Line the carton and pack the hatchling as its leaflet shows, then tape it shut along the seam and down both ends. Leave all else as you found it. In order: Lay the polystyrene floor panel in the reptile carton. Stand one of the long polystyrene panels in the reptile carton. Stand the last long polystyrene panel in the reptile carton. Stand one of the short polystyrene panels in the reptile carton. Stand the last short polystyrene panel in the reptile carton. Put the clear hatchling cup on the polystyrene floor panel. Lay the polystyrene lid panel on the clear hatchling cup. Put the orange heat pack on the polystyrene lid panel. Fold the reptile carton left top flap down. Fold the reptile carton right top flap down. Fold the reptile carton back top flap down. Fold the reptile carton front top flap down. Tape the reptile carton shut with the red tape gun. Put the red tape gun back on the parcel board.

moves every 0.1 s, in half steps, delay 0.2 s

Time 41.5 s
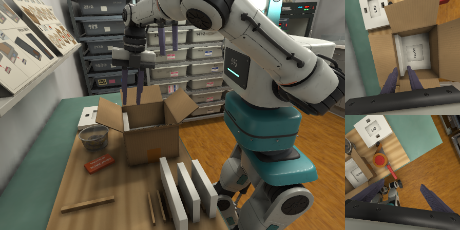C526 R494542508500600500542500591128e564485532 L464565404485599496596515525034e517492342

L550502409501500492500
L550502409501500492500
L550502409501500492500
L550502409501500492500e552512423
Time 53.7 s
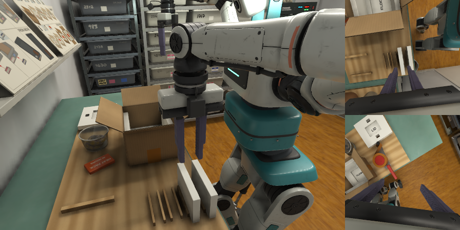C526 R494542508500600500542500591128e564485532 L507578348501600500597499524034e553508290

L494548506501500503500e490504503
L495562509
L495566509e477524499
L496562505e478532497
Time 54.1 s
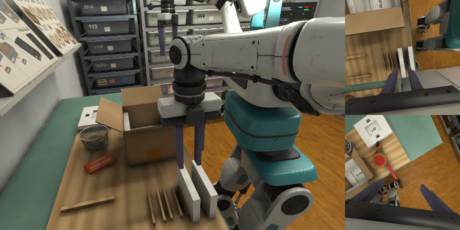C526 R494542508500600500542500591128e564485532 L506586349500600500597500524034e550509290

L497552503e485530495
L499540502
L500528500
hold
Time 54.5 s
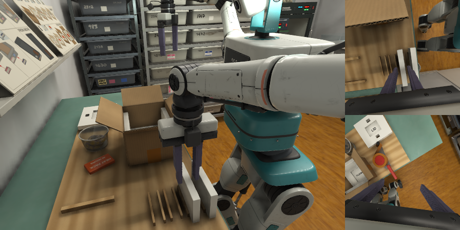C526 R494542508500600500542500591128e564485532 L505598350500600500597500524034e546515289

L500504500
hold
L500500500500498500479
hold
L500498500500500500500
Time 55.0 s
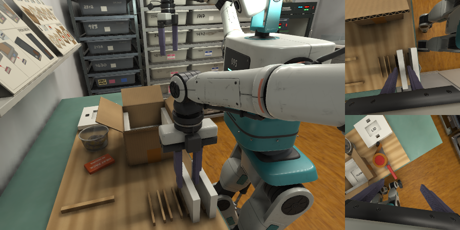C526 R494542508500600500542500591128e564485532 L505600350500600500597500525034e546516289

hold
L500500500
hold
L500500500500500500494
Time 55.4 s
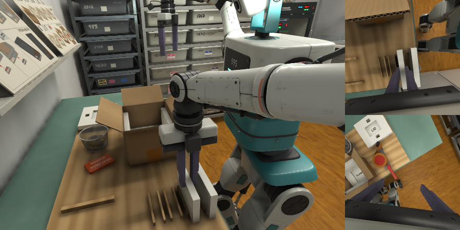C526 R494542508500600500542500591128e564485532 L505600350500600500597500525018e546516289

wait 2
L500472500
L500442500500502500500
L501422498500508500500
L501412496500516500500e521474501
L502404494501524503500e525474500
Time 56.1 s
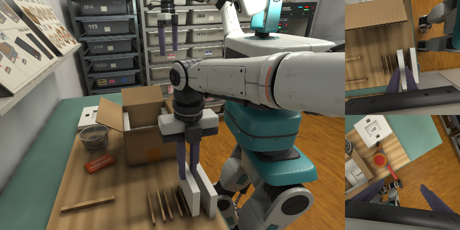C526 R494542508500600500542500591128e564485532 L505589350499600500597501522018e549513289

L501398492501530503500e526478498
L503398491501532503500e521480501
L501400492501532503500e515478505
L497406501503534503500e505476510
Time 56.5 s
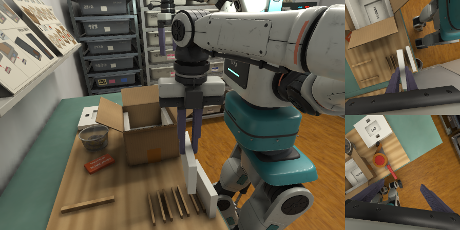C526 R494542508500600500542500591128e564485532 L505567348497600502600503502018e555509289

L492414512502536505500e494472517
L480436533501536504500e476464528
L468460557501534504500e459462539
L456482578503534503500e446464547
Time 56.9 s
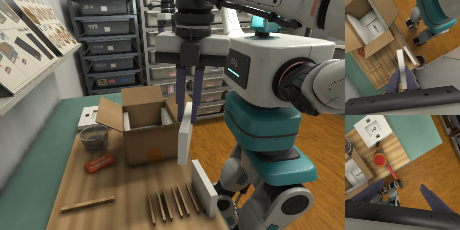C526 R494542508500600500542500591128e564485532 L504549351494600505597507475018e553502292

L452496589503534503500e440470551
L451504593504532506500e438476557
L451506593504532506500e440482558
L449504593504532506500
